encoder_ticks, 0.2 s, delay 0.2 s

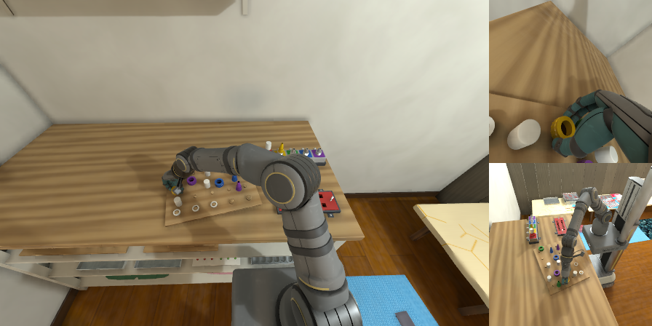R joints -15 37 37 87 -15 28 -14, 434 404 25, 0 0 -100, 43 90 0, 32, tips 13 16 104, 20 60 105, 5 61 105. Torso joints 450. Base. Camera 20 157 584, 70 -2 -72, -3 -100 0
1882,2474,2473,3037,1878,2363,1887,32,13,16,104,20,60,105,5,61,105,450,0,0,2048

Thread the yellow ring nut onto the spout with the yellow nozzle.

1882,2474,2473,3037,1878,2363,1887,15,13,26,103,19,55,105,5,56,104,450,0,0,2048
